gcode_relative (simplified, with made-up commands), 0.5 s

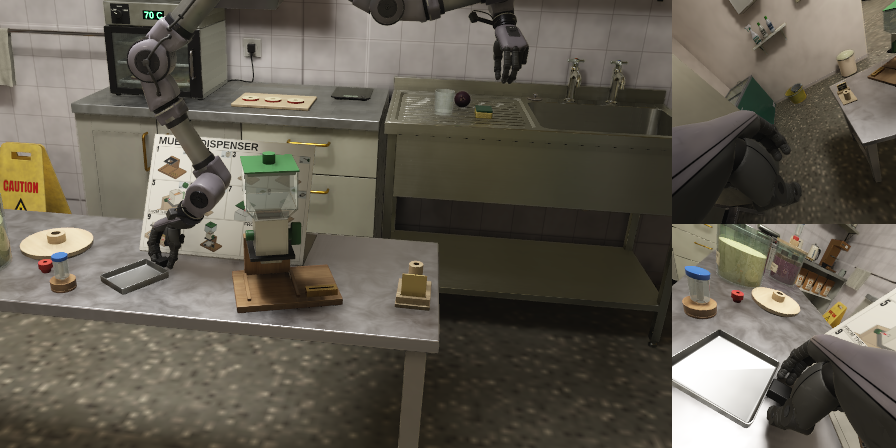R -202 -270 24, -14 -16 -98, -76 65 0, 38, tips 15 20 124, 23 73 125, 5 73 125, -11 40 66, -27 38 60. L 666 118 420, -1 -2 -100, -20 98 -2, 39, tips 15 -20 124, 23 -74 125, 5 -74 125, -11 -40 66, -27 -38 60. Base. Camera 209 -1749 756, 1 92 -39, 100 1 3

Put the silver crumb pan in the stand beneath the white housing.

T1 G91 G1 X0.0 Y0.0 Z0.0 A0.0 B0.0 C0.0 S19.7
T1 M100 (thumb) 0.1 7.2 0.0
T1 M100 (index) -0.5 -8.2 0.0
T1 M100 (middle) 0.0 -8.5 0.0
T2 G91 G1 X0.0 Y0.0 Z0.0 A0.0 B0.0 C0.0 S39.3
